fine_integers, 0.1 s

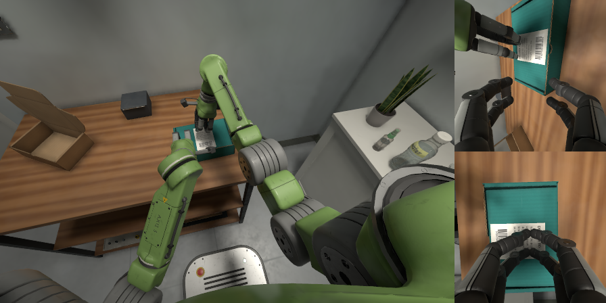R 604 -20 907, 1 26 -97, 100 3 2, 0, tips 19 -6 146, 18 7 146, -18 5 146, -18 -8 146. L 491 48 945, 74 2 -68, -68 -2 -74, 59, tips 19 38 146, 18 -37 146, -18 -37 147, -18 37 146. Base. Head -12 56. Camera 102 -15 1469, 54 -12 -83, -21 -98 0
60372,-1951,90711,-20508,-21267,-2885,0,1853,-575,14628,1842,730,14625,-1842,498,14562,-1842,-796,14575,49081,4767,94471,-17535,17049,-7515,5888,1871,3797,14643,1842,-3691,14646,-1842,-3706,14676,-1842,3713,14641,0,0,0,-2137,9796

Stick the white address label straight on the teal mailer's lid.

58803,-1869,90220,-21374,-22200,-1234,0,1853,-338,14447,1842,322,14449,-1842,222,14448,-1842,-405,14438,50690,8892,95482,-17788,17176,-7291,5998,1871,3835,14642,1842,-3759,14637,-1842,-3765,14666,-1842,3794,14642,-11,-3,0,-2139,9796
